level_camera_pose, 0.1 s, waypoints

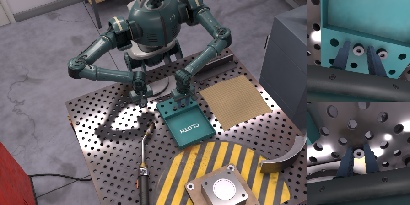R -170 1458 1126, -1 100 0, -92 -1 -40, 21. L 40 1423 1092, -1 100 0, -91 -1 -41, 34. Base. Camera 2322, -6 79 61, 100 8 0
R457865532499600500408499460021 L510856523499600500409499459034 B500500500

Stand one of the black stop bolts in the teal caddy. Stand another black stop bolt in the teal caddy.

R457855532500600500408500460015 L510848523500600500408500460034
